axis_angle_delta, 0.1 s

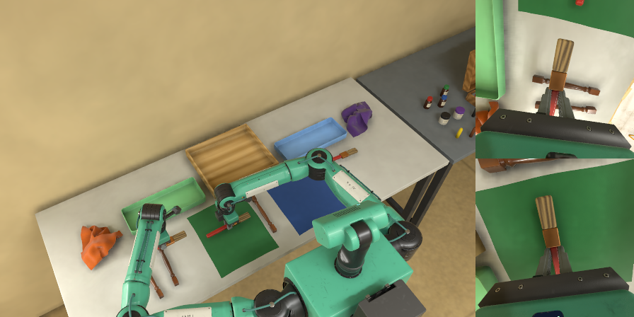R 540 170 27, 1 -2 -100, -100 -5 -1, 15. L 545 445 92, 0 1 -100, -100 -5 0, 15. Base. Camera -327 536 1566, 58 -28 -77, -46 -89 -2

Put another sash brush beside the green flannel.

right position: 0.0 0.1 -0.1; rotation: 0.69 -0.65 0.33 0.2; gripper: 0.0
left position: 0.0 0.0 0.1; rotation: -0.61 -0.79 0.09 0.3; gripper: 0.0
base: 0.0 0.0 0.0
